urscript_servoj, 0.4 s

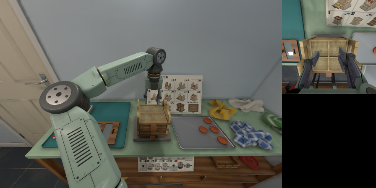R joints -46 115 73 99 63 101 -59, 681 -75 207, 0 0 -100, -1 -100 0, 57. Torso joints 610. Base. Camera 245 -2 540, 84 -2 -55, -2 -100 0
servoj([-0.8068, 1.9984, 1.2784, 1.7270, 1.0946, 1.7628, -1.0229])
rq_move(133)
set_torso([0.610])
set_base([0.000, 0.000, 0.0000])

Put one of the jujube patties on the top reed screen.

servoj([-0.7825, 2.0413, 1.2253, 1.6361, 1.0595, 1.8441, -1.0008])
